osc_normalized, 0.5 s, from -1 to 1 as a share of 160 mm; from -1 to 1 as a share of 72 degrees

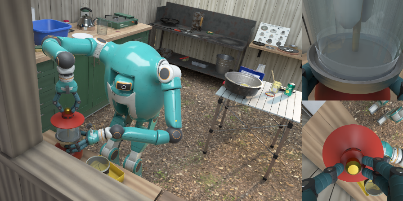R 524 -24 271, -1 0 -100, -78 62 0, 31, tips 0 -24 145, 12 24 147, -12 23 146. L 522 -19 83, 62 -74 -26, -77 -64 -1, 76, tips 0 47 146, 12 -42 147, -12 -51 147. Base. Camera 1249 728 912, -79 -38 -48, -49 86 13

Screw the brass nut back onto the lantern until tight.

[-0.001, 0.009, -0.001, 0.008, -0.002, 0.793, 0.60, 0.000, 0.026, 0.005, 0.000, -0.033, 0.004, 0.000, -0.029, 0.000, 0.000, 0.000, 0.000, 0.000, 0.000, 0.000, 0.02, 0.000, 0.000, 0.000, 0.000, 0.000, 0.000, 0.000, 0.000, 0.000, 0.000, 0.000, 0.000]
